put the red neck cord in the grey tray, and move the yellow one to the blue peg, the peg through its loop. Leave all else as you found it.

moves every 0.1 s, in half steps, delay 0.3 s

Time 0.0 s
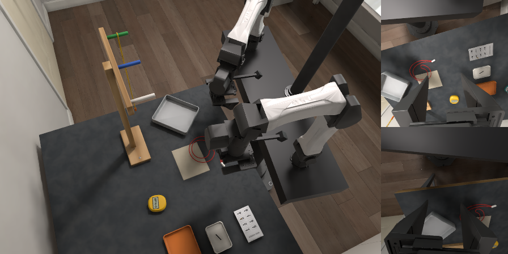C560 R547720409501600499523499403075 L551699336500600499521499402075

hold
R474504478497496514500
R438512440494488534494
R402522399490482553500
R371534359487478567490
R364548343486476569500
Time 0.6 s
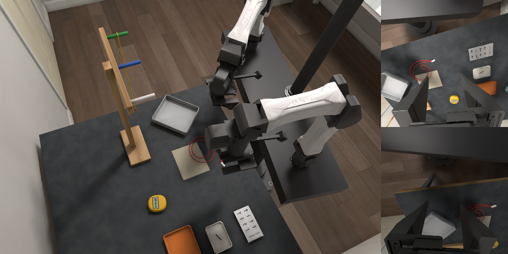C560 R547720409500600499523499403073 L551699336500600499521499402075

R372560351489478563493
R387570375494482552500
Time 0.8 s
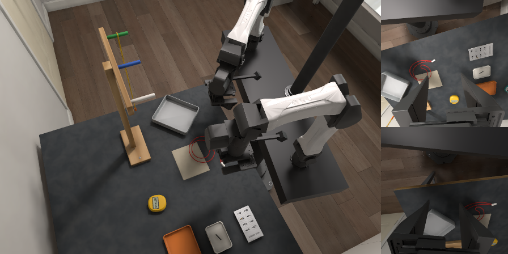C560 R542720404492600497526499403060 L551699336500600499521499402075

R404576400497486540500
R423574427
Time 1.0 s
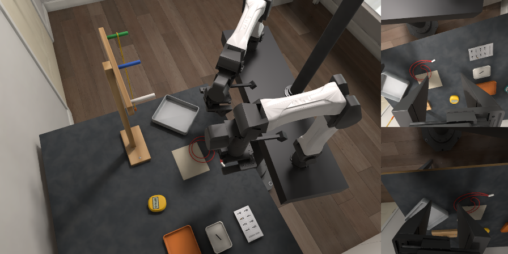C560 R534723393479597492531499405052 L551699336500600499521499402075

R442564450502494519500
R458548468
